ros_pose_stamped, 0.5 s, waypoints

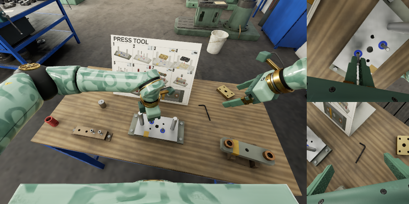R 421 -307 186, 36 34 -87, 70 -71 1, 110. L 388 10 72, 0 0 -100, -97 -25 0, 6. Base. Head 0 54. Camera 124 0 549, 59 0 -81, 0 -100 0
right_pose: {position: {x: 0.4206, y: -0.3068, z: 0.1857}, orientation: {x: -0.894, y: -0.369, z: -0.238, w: 0.094}}
right_gripper: {position: 0.1100}
left_pose: {position: {x: 0.3879, y: 0.0098, z: 0.0722}, orientation: {x: 0.791, y: -0.612, z: 0.002, w: 0.001}}
left_gripper: {position: 0.0064}
base: {forward: 0.0000, left: 0.0000, turn_left: 0.000}
head: {pan: 0.001, tilt: 0.942}

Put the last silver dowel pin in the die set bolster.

right_pose: {position: {x: 0.4205, y: -0.3067, z: 0.1857}, orientation: {x: -0.894, y: -0.369, z: -0.238, w: 0.094}}
left_pose: {position: {x: 0.3884, y: 0.0091, z: 0.0664}, orientation: {x: 0.791, y: -0.612, z: 0.002, w: 0.003}}
left_gripper: {position: 0.0000}
base: {forward: 0.0001, left: -0.0002, turn_left: 0.000}
